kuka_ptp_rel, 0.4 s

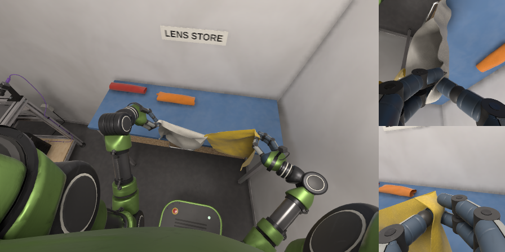R joints 38 -20 124 85 -102 19, 455 -229 1069, 91 36 -17, 37 -93 1, 0, tips 0 -6 146, 12 3 148, -12 1 146. L joints 15 -11 143 14 -77 -155, 458 225 1069, 34 -40 -85, 88 44 14, 0, tips 0 2 142, 12 -7 146, -12 -7 146. Torso joints 686. Base. Camera 99 11 1676, 51 9 -86, 17 -99 0

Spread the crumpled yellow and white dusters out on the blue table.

R: PTP_REL {A1 0.01, A2 0.17, A3 0.81, A4 0.21, A5 -0.10, A6 1.00}
R: GRIP(0.5)
L: PTP_REL {A1 -0.07, A2 0.63, A3 0.58, A4 -0.13, A5 -1.17, A6 0.34}
SET_torso({t1 -33.8})
